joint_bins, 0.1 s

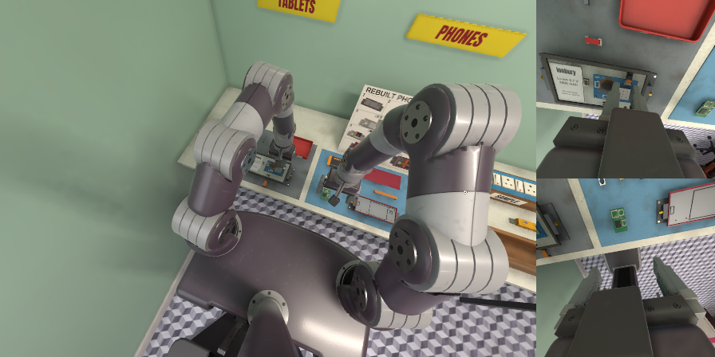R joints -19 20 27 119 0 14 20, 339 -92 165, 0 0 -100, 0 -100 0, 94. L joints -7 46 26 90 0 18 7, 453 139 63, 0 0 -100, -1 -100 0, 22. Torso joints 810. Camera 2 22 842, 41 16 -90, 36 -93 0

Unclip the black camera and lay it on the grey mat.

128 128 128 128 128 128 128 255 128 132 128 125 128 128 128 60 128
